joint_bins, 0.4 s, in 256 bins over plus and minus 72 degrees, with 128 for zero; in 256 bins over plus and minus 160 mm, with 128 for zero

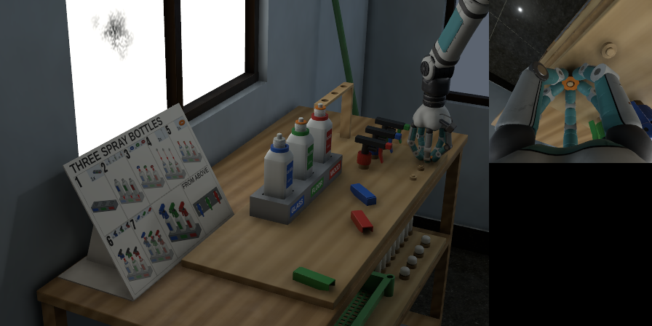R joints 44 46 100 0 34 -36, 449 -379 34, 0 0 -100, 99 -15 0, 22, tips 0 -19 146, 18 -6 146, 11 15 146, -11 16 146, -18 -6 146. Torso joints 674. Base. Camera -51 1645 882, 43 -81 -40, -88 -47 1

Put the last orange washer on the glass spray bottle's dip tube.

128 128 128 128 128 128 12 128 128 128 128 128 128 128 128 128 128 128 128 128 128 128 128 128 128 128
